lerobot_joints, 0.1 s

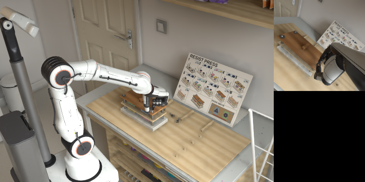R joints 1 -10 133 25 30 -52, 520 69 139, -2 5 -100, 95 32 0, 4, tips 24 47 155, 25 82 157, 9 62 99, -14 58 88, -30 57 80. Torso joints 495. Base. Camera -289 -1033 1185, 45 69 -56, 82 -58 -5
{"j1.pos": 1.0, "j2.pos": -9.7, "j3.pos": 132.8, "j4.pos": 25.2, "j5.pos": 29.9, "j6.pos": -51.9, "grip.pos": 3, "thumb_x.pos": 24.4, "thumb_y.pos": 46.9, "thumb_z.pos": 155.1, "index_x.pos": 25.5, "index_y.pos": 81.9, "index_z.pos": 157.3, "middle_x.pos": 9.2, "middle_y.pos": 61.7, "middle_z.pos": 98.8, "ring_x.pos": -13.7, "ring_y.pos": 58.3, "ring_z.pos": 88.1, "little_x.pos": -30.1, "little_y.pos": 56.8, "little_z.pos": 79.6, "t1.pos": 495.1, "forward.pos": 0.0, "left.pos": 0.0, "turn_left.pos": 0.0}

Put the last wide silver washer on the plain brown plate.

{"j1.pos": 1.1, "j2.pos": -9.6, "j3.pos": 132.8, "j4.pos": 25.6, "j5.pos": 29.9, "j6.pos": -52.3, "grip.pos": 0, "thumb_x.pos": 25.2, "thumb_y.pos": 51.8, "thumb_z.pos": 153.1, "index_x.pos": 26.0, "index_y.pos": 77.8, "index_z.pos": 155.6, "middle_x.pos": 9.1, "middle_y.pos": 61.7, "middle_z.pos": 99.1, "ring_x.pos": -13.9, "ring_y.pos": 58.0, "ring_z.pos": 88.5, "little_x.pos": -29.7, "little_y.pos": 56.8, "little_z.pos": 79.4, "t1.pos": 495.1, "forward.pos": 0.0, "left.pos": 0.0, "turn_left.pos": 0.0}
